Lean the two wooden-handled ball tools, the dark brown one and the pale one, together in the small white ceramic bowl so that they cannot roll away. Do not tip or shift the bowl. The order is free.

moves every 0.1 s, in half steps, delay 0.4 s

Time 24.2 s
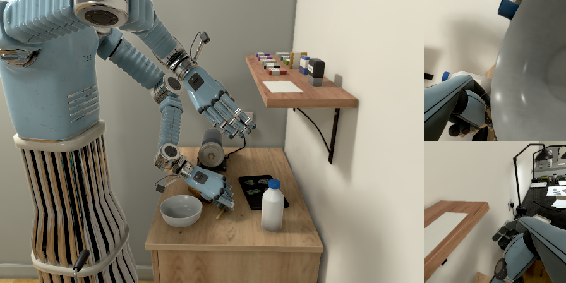C522 R515560455567563539529526408108t516523626i525655627m507655627r489656622l472656603e450491412 L507647480534585541421502561000t518424627i517397628m506433582r491437571l479439562e457567549

Lt499497498m501501496r500500496l501500496
Lt499496498i500506499
Lt499496499r500500496l501500497
Lm500501496r500500496l501500497
Ll500500497
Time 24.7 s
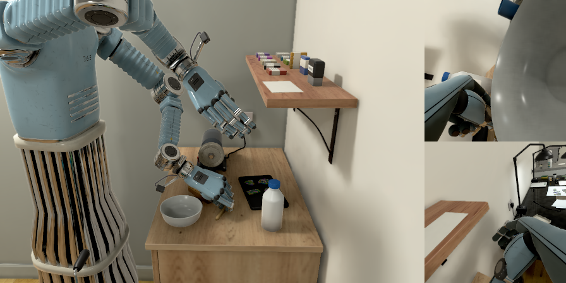C522 R515560455567563539529526408108t516523626i525655627m507655627r489656622l472656603e449491412 L507647480534585541421502561000t517424627i517398628m507431582r491437571l479439562e457567549

L500502502r499500497l500500497
Lt499497499i501503499m500501497l500500499
Lt500499500i500501500m500501499r500500501l501500501
Lt500502500i500498500m500501500l501500502
Lt500503500i499497500
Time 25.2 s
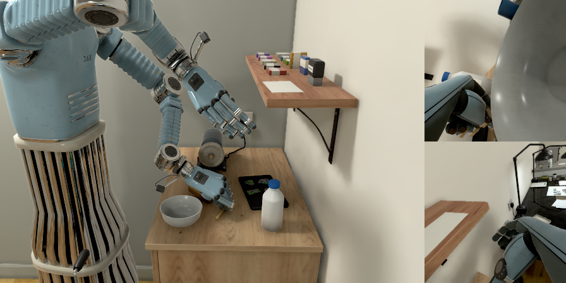C522 R515560455567563539529526408108t516523626i525655627m507655627r489656622l472656603e449491412 L507647480534585541421502561000t518423627i517400628m507431581r491438565l480439556e457567549

Li499497500
Lt498505501i500502499m501500500r499499506l501500506
L500502498500502500500t498503500i500501500r500501504l501502504
L503502494500510500500t497502500i499500500r500500503l501501504
L506502489500518500500t497500499i499499500r500499502l500500502
